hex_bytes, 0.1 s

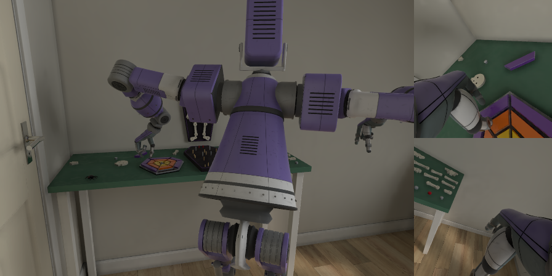R 649 308 1098, 0 100 0, 11 0 99, 72, tips 15 -12 123, 15 106 124, 6 44 74, -10 40 66. L -292 416 1274, 7 100 -1, 98 -7 -17, 15, tips 15 -26 124, 15 -69 125, 6 -43 73, -10 -40 66. Base. Camera 469, 0 25 97, 100 -1 0

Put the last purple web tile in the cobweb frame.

80080080080080080040C8008008008008008008008008008008008008D576B7E6826802855D77800800800800800800800800800800800800800800800
